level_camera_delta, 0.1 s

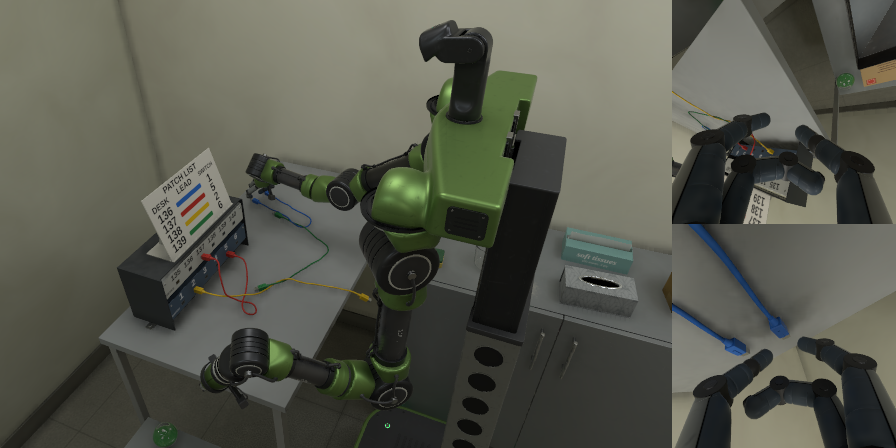R -304 1050 1595, -47 78 43, -81 -18 -56, 4, tips 0 -21 145, 12 23 146, -12 -22 97. L -257 979 732, -13 79 60, -83 24 -50, 5, tips 0 21 146, 12 -23 146, -12 22 97. Base. Camera 1998, 0 60 80, 100 0 0

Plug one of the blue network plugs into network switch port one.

R498524499500499501501t500500500i500499500m500500500 L500500500500500500499t500500500i500500500m500500501
